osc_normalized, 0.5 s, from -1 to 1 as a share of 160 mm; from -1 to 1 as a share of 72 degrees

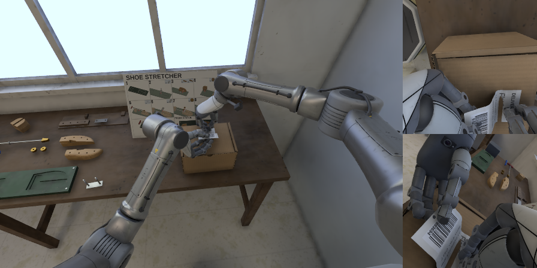R 686 -102 146, 0 -8 -100, 0 100 -8, 0, tips 18 45 134, 25 56 135, 6 54 135, -11 55 132. L 615 -85 172, 47 -85 -24, 28 -12 95, 0, tips 17 -43 133, 26 -57 136, 6 -56 134, -12 -52 131. Base. Head -7 49. Camera 134 -10 753, 65 -8 -75, -12 -99 0

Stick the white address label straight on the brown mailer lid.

[0.000, 0.000, 0.000, 0.000, 0.000, 0.000, 1.00, 0.000, 0.000, 0.000, 0.000, 0.000, 0.000, 0.000, 0.000, 0.000, 0.000, 0.000, 0.000, 0.000, 0.000, 0.000, 0.000, 0.000, 0.000, 1.00, 0.018, 0.056, 0.017, 0.003, -0.051, 0.017, 0.006, -0.021, 0.005, 0.000, -0.011, 0.000, 0.000, 0.000, 0.000, 0.000, 0.000]
